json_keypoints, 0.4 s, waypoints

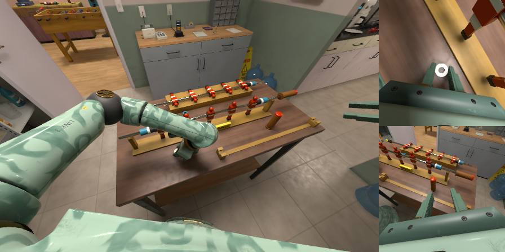R 514 -507 222, 62 60 -51, 78 -56 29, 42. L 396 94 18, 12 51 -85, 97 -23 0, 30. Base. Head 7 50. Camera 131 9 522, 63 8 -77, 12 -99 0
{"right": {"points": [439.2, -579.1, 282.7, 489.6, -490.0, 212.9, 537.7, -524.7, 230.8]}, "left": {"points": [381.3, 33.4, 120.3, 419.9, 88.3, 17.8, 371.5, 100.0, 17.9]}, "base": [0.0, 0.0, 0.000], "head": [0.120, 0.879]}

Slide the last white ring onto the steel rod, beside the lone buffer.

{"right": {"points": [439.1, -579.0, 282.7, 489.6, -489.9, 212.9, 537.7, -524.6, 230.9]}, "left": {"points": [368.4, 78.4, 282.4, 426.5, 102.5, 178.1, 388.0, 109.7, 166.4]}, "head": [0.122, 0.879]}
